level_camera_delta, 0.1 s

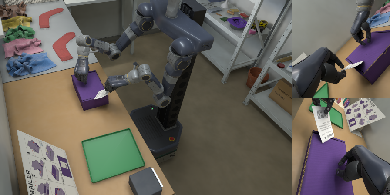R -270 985 1051, 0 100 -5, 0 -5 -100, 2, tips 15 34 125, 16 59 126, 7 43 74, -10 40 66, -21 39 59. L -118 934 938, -40 92 -4, 91 40 8, 0, tips 15 -37 123, 16 -58 125, 6 -45 63, -10 -43 56, -22 -42 50. Base. Camera 1087, 7 72 69, 100 -10 0

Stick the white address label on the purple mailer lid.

R504513502500500500499t501501500i500500500r500500500l500500499 L502499496500503496500t500500500i500500500m500501500r500500500l501501501 B500500500
